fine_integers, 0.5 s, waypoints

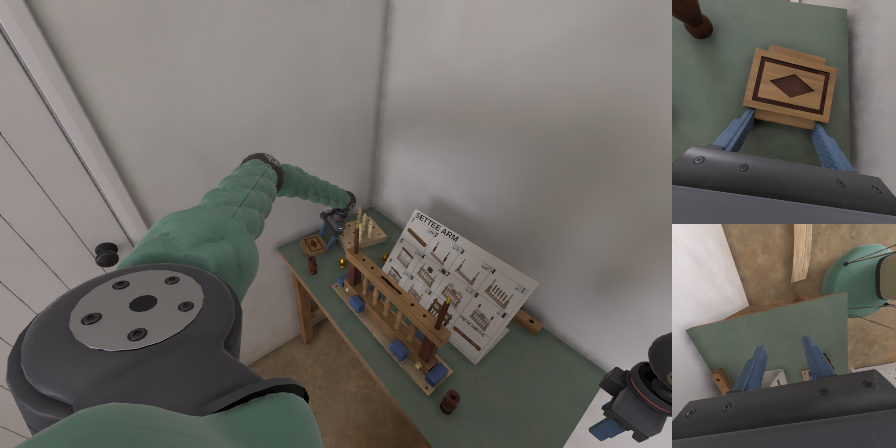R 601 -126 243, 0 0 -100, -99 12 0, 50. L 703 791 15, -45 14 -88, 30 95 0, 79. Base. Camera 123 68 834, 52 59 -62, 74 -67 -1
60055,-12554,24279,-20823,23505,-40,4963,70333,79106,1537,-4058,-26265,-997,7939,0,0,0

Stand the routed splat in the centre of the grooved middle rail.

60079,-12516,24268,-20828,23507,-39,4963,70341,79047,3296,-4079,-26252,-964,6939,0,-2,-1
